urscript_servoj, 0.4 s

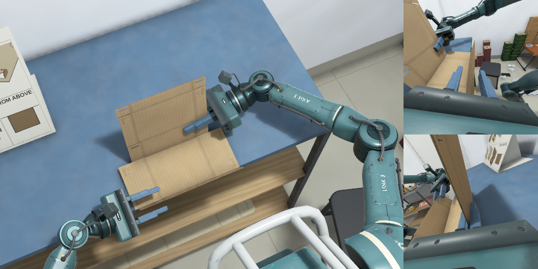R joints 77 34 -90 66 -15 58 -87, 559 -41 73, -4 98 -21, 99 1 -15, 1. L joints 37 59 -50 111 -47 45 -93, 416 95 62, 9 -97 -24, -94 0 -33, 37. Torso joints 265. Base. Camera 2 177 1262, 40 -18 -90, -40 -92 1
servoj([1.3360, 0.5971, -1.5659, 1.1598, -0.2643, 1.0175, -1.5116]) # right
rq_move(252) # right
servoj([0.6538, 1.0280, -0.8673, 1.9419, -0.8229, 0.7808, -1.6185]) # left
rq_move(168) # left
set_torso([0.265])
set_base([0.000, 0.000, 0.0000])

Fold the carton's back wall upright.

servoj([1.2908, 0.6064, -1.5142, 1.1810, -0.3186, 0.9720, -1.7038]) # right
rq_move(255) # right
servoj([0.5958, 1.0985, -0.7674, 1.8722, -0.7175, 0.8955, -1.7631]) # left
rq_move(157) # left
